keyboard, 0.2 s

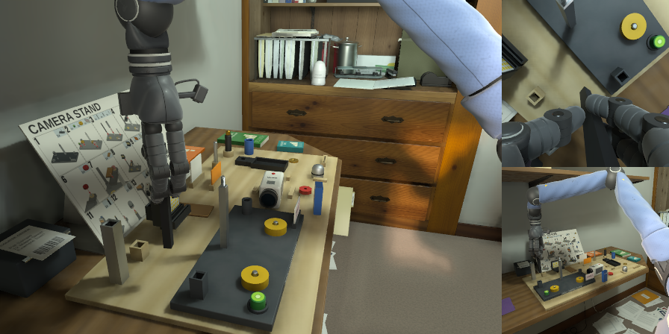R -140 257 532, 2 100 -4, 48 -4 -87, 2, tips 0 -12 176, 15 9 178, -15 16 178. Base. Camera 461, 0 39 92, 100 0 0

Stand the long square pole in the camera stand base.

> d29 f2 s27 x2
